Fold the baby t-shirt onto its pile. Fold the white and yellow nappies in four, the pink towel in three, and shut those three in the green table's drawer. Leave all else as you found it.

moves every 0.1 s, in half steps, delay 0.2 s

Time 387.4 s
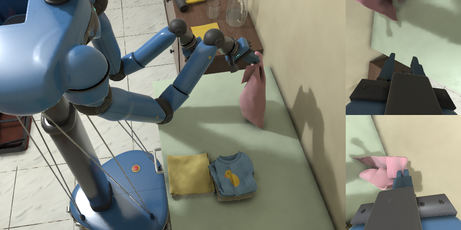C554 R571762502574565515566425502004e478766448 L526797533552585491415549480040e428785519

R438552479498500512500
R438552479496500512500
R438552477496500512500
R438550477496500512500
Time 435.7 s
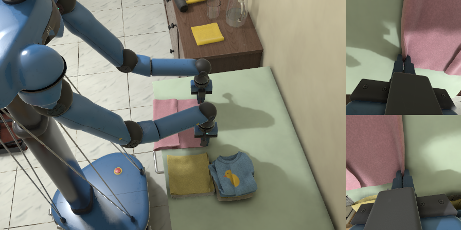C554 R521843459499600500600501502006e451769426 L519843517499600500400499498007e442768515

R522492501501498496500 L514492502501498496500
R526496502501496496500 L516496502501496496500
R528498502501496496500 L520498501501496496500
R532498500501494496500 L522498501500496498500
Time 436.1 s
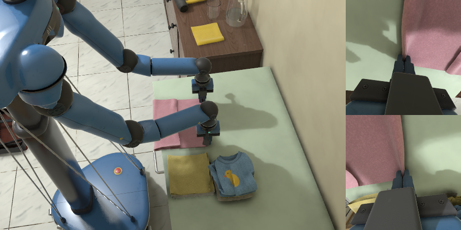C554 R526841460502600500600498505006e453768427 L522841518502600500400502495006e442768515

R532498500501494496500 L522498501500494498500
R532498502499494496500 L520498503501494496500
R528498502499494496500 L518498502499494496500
R526498502501494496500 L516498500498494498500
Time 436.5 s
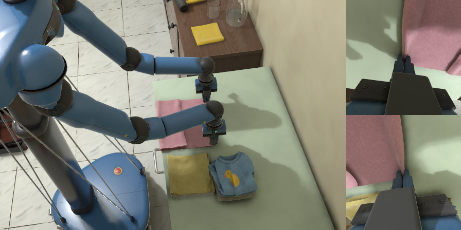C554 R532841460504600501600496508006e457765428 L526841518503600501400503492006e446766515

R520498501501496496500 L514498500500494498500
R512498500500498498500
hold
L500500500
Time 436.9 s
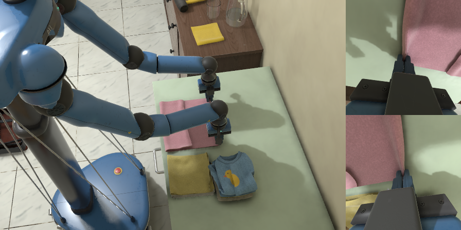C554 R537841460507600501599493512006e462762429 L530841518505600501401505487006e449764516

hold
R498496500 L498496500
R490476501500500498500 L490476501500500498500
R482454500501500496500 L482456500501500494500
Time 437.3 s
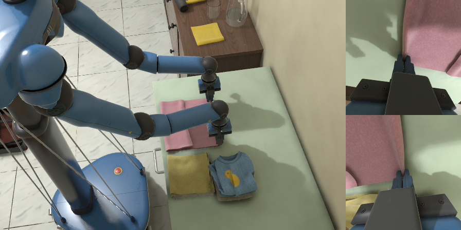C554 R537840460507600501599493512006e462762429 L530841518505600501401505487006e449764516

R476446499501500494500 L476446499501500492500
R470448498501500494500 L470448496501500492500
R464456495501500496500 L464456495501500494500
R460464495501500496500 L460464496501500496500
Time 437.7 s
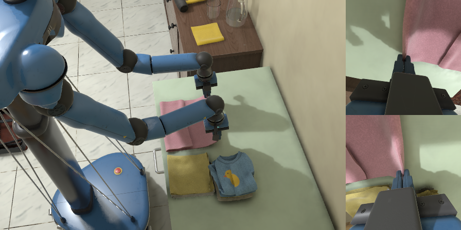C554 R532830460511599501599489512006e453768426 L525830518511599501401511488006e439770515

R456470496501500496500 L456470496501500496500
R450476495501500496500 L450474493501500496500
R446482495501500496500 L447480493501500496500
R445488492 L446488495
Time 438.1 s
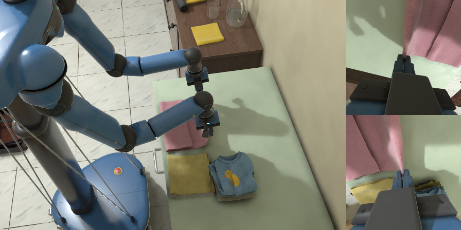C554 R523823459514599502598486512006e443773423 L515823517514599502402514488006e428775515

R445496492 L446498495
R446504495 L447506493
R448512495 L447512493500500502500
R447518493499500504500 L446518495499500504500
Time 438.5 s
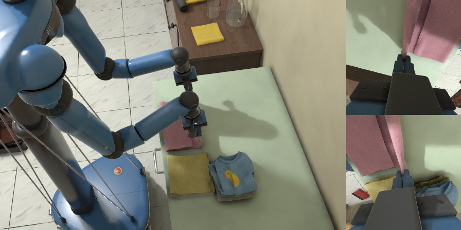C554 R512821458515599502598484512006e435776420 L505822516516599502402516488006e419778514

R446520495 L448520495499500504500
R450522495499500504500 L450522495499500506500
R450528493499500508500 L450526495499500508500
R452532495499498510500 L452532495499500508500
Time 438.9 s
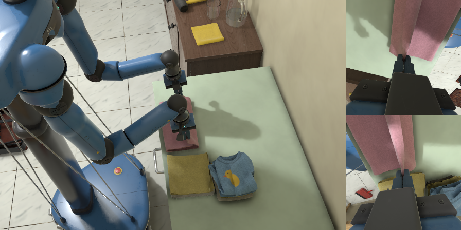C554 R499826456513599502598487512006e424779415 L492826514512599501402513488006e406780514

R458534496499498510500 L458534494499500508500
R464534495499500510500 L464534495499500510500
R474530498499500508500 L472530498499500510500
R480526499499500508500 L480526499499500508500
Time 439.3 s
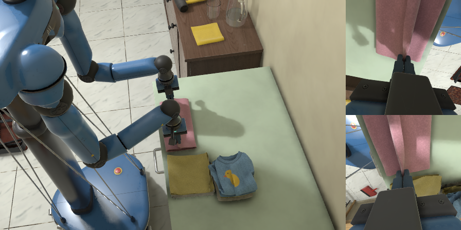C554 R490833455506600501599494513006e419780412 L483834513506600500401506487006e399781514

R484522500499500508500 L486522500499500508500
R490516499499500506500 L490516499499500506500
R494508499 L494508499
R498502500
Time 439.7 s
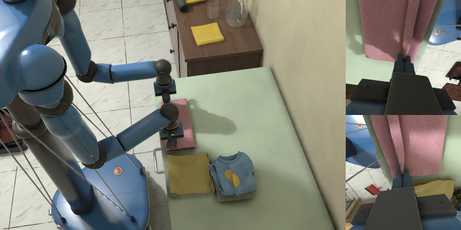C554 R486838455501600500599499513006e419780412 L479838513500600500401500487006e399781514

hold
hold
R496500499500500500505 L496500499500500500505
R490500499500500500519 L492500499500500500519
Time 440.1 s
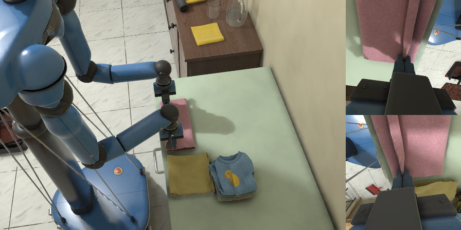C554 R486838455500600500599500513006e419780412 L479839513500600500401500487006e399781514

R488500498 L488500498
R486500498500500500528 L486500498500500500531
R486502498 L486500498
R488502498500500500505 L488500498500500500517
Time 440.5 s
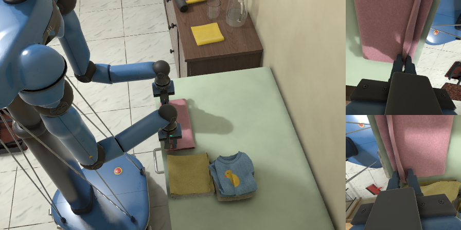C554 R484839455500600500599500513030e417780411 L477839513500600500401500487017e397781514

R492500499 L490500499
R494500499 L494502499
hold
hold
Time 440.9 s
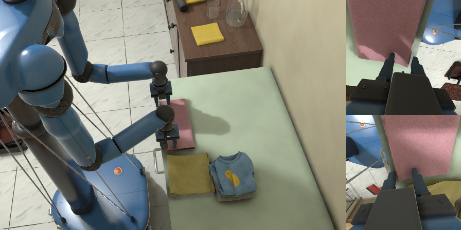C554 R482839455500600500599500513042e415780410 L474839512500600500401500487042e394781514

hold
R502486502501500496500 L500486500500500498500
R502472502501500492497 L500472500501500496500
R500466502501500490500 L502468500501500494500
R501468504502500488500 L504468503501500492500
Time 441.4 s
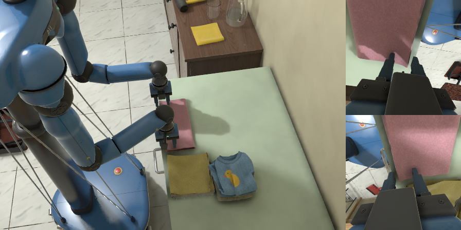C554 R482838455502600500599498513042e415780410 L474838512501600500401501487042e394781514

R507472511502500482500 L507466509501500492500
R513474520503500476496 L513466520501500492503
R520478531504500470500 L521466535501500492500
R527480540505500466497 L528464548501500492505
